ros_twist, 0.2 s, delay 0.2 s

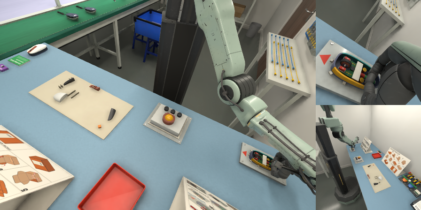R 537 387 39, 2 3 -100, -83 56 0, 0, tips 22 48 129, 25 63 130, 8 53 78, -13 51 70. Base. Camera 746 -150 621, -64 6 -76, -4 99 11

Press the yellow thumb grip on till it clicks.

twist: {linear: {x: 0.002, y: 0.001, z: -0.036}, angular: {x: 0.00, y: 0.00, z: 0.00}}
gripper: {position: 0.000}
thumb: {thumb_x: -0.002, thumb_y: -0.006, thumb_z: -0.001}
index: {index_x: -0.002, index_y: 0.006, index_z: 0.001}
middle: {middle_x: 0.000, middle_y: 0.000, middle_z: 0.008}
ring: {ring_x: 0.000, ring_y: -0.003, ring_z: 0.005}
cmd_vel: {linear: {x: 0.000, y: 0.000}, angular: {z: 0.00}}
